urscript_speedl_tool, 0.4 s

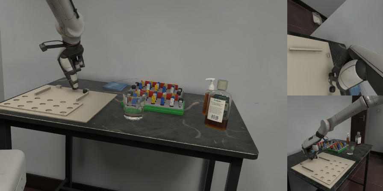R -279 287 1109, 26 95 15, -52 1 85, 4, tips 21 46 177, 23 82 178, 9 62 98, -14 58 87, -30 57 78. Base. Camera 1078, 2 27 96, 100 -9 0

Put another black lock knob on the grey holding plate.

speedl(in_tool([-0.071, -0.133, -0.066, 0.00, 0.00, 0.00]), a=5)
rq_move(255)
set_thumb([0.000, 0.000, 0.000])
set_index([0.000, 0.000, 0.000])
set_middle([0.000, 0.000, 0.000])
set_ring([0.000, 0.000, 0.000])
set_little([0.000, 0.000, 0.000])
set_base([0.000, 0.000, 0.000])
